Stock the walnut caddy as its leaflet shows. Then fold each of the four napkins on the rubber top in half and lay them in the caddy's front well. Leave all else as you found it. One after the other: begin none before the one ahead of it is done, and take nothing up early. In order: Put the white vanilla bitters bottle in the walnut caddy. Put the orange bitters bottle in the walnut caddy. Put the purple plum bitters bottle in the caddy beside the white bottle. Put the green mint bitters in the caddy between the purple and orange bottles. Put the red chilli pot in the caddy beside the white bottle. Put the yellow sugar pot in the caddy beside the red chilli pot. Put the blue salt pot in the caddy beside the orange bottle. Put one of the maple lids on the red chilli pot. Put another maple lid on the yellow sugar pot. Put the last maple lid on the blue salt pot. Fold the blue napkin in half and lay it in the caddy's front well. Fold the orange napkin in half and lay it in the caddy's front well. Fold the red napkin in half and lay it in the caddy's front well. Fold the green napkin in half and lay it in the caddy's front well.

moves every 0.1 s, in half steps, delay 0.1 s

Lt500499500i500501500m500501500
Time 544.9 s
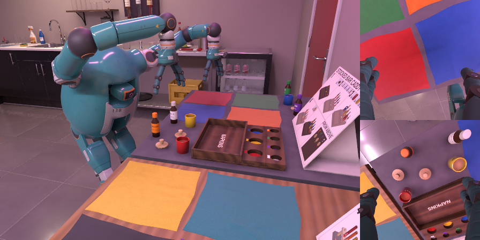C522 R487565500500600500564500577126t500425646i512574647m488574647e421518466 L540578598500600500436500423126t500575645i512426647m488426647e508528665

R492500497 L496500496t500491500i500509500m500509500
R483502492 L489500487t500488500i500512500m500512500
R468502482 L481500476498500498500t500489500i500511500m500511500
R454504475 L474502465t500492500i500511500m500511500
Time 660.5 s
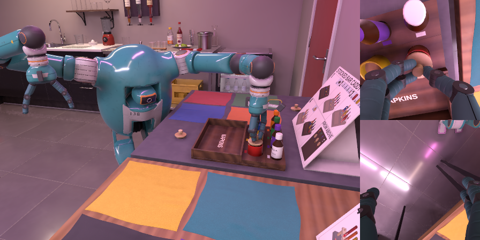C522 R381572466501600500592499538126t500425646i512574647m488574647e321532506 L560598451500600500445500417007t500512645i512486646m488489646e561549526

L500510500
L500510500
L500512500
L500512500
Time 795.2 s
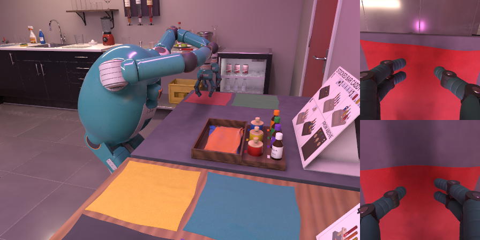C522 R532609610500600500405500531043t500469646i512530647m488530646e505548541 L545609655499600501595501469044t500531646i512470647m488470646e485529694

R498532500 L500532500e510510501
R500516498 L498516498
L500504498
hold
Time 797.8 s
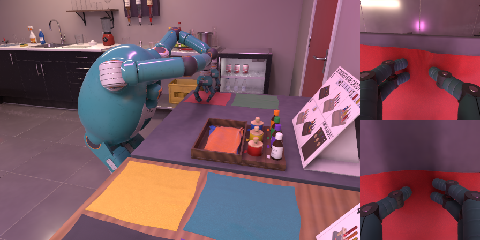C522 R531616610499600500405499531029t500478644i512526646m488523645e505553541 L545616655499600501595501469029t500522643i512473646m488478645e488530694

Lt500501501m500500501
R502500500500500500500t500496501i500499501 L502500500500500500500
Rt500496501m500502501 Li500504500
Lt500500501m500501500
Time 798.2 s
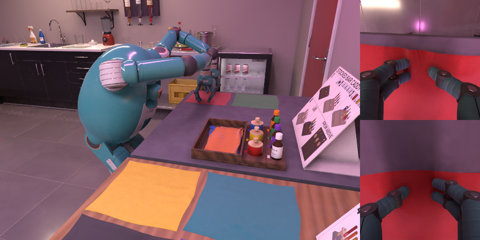C522 R532616610499600500405499531035t500474645i512527647m488525646e505553541 L545616655499600501595502469027t500522644i512476646m488478646e488530693

R500502500t500497500 L500502500t500499500i500502500
Ri500499500
Rt500497500i500499500 Li500501500
hold
R502504500t500499501 Lt500501500
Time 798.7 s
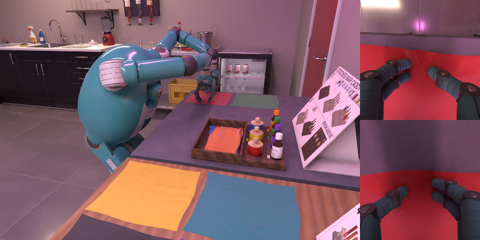C522 R531616610499600500405499531038t500471645i512526647m488526647e505553541 L545616655499600501595501469025t500521644i512479646m488478646e488530694

Rt500501500 L500504500t500501501i500500501m500500501
Rt500502500
R500506500m500500499 Lt500501501
hold
Lm500501500
hold
Ri500499500m500500501
hold
Rt500502500i500497500
Rm500499500 Lt500498500i500502500m500502500
Rt500506499i500495499m500496499 Li500502499
Rt500509497i500493498m500494498
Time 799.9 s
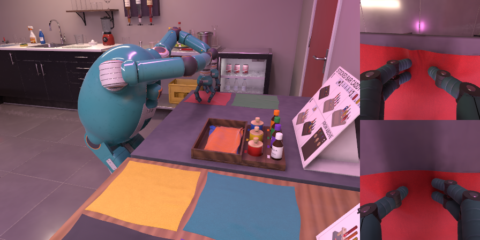C522 R531616610499600500405499531036t500473646i512526647m488526647e505553541 L545616655499600501595501469025t500521645i512479647m488479646e488530694

R502504500 L500504500t500497499i500502499m500503499
Rt500506498i500493498m500496499 Lt500494498i500504499m500506498
Rt500503500i500495500m500497500 Lt500493498i500504499
R500502500t500502500i500496500 L500502500m500505499
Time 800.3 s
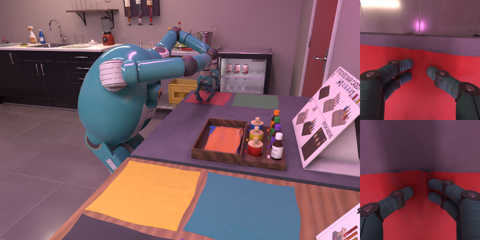C522 R532616610499600500405499531022t500481643i512520645m488520645e505553541 L545616655499600501595501469019t500518644i512482645m488481645e488530694

R500504500t500502500i500497500m500497500 Li500503500m500504500
Rt500503500i500496500m500497500 L502502500i500501500
Rt500502500i500497500 L502504500t500501501i500500501m500500501
Lt500502501
